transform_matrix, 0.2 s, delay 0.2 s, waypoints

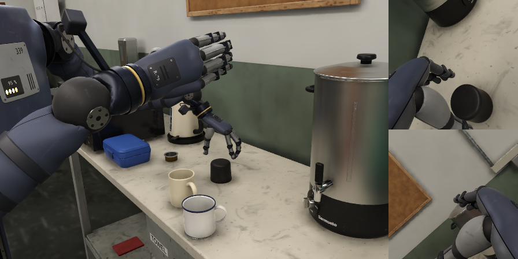R 513 -69 482, 2 100 1, 96 -2 29, 96, tips 15 -12 123, 21 106 124, 4 106 125, -13 107 122, -28 104 102. L 496 436 98, -1 0 -100, -97 24 1, 87, tips 15 5 125, 20 -95 127, 4 -99 125, -12 -100 122, -28 -99 105. Camera 633 -652 531, -19 93 -30, 98 18 -6
right matrix: -0.287 0.958 0.022 0.513 0.001 -0.023 1.000 -0.069 0.958 0.287 0.006 0.482; gripper: 0.096; thumb: 0.015 -0.012 0.123; index: 0.021 0.106 0.124; middle: 0.004 0.106 0.125; ring: -0.013 0.107 0.122; little: -0.028 0.104 0.102
left matrix: -0.237 -0.972 -0.005 0.496 -0.972 0.237 0.003 0.436 -0.002 0.006 -1.000 0.098; gripper: 0.087; thumb: 0.015 0.005 0.125; index: 0.020 -0.095 0.127; middle: 0.004 -0.099 0.125; ring: -0.012 -0.100 0.122; little: -0.028 -0.099 0.105

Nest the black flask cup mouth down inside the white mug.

left matrix: -0.237 -0.972 -0.006 0.497 -0.972 0.237 0.004 0.435 -0.003 0.007 -1.000 0.069; gripper: 0.070; thumb: 0.015 -0.010 0.127; index: 0.020 -0.096 0.127; middle: 0.004 -0.095 0.125; little: -0.028 -0.100 0.104
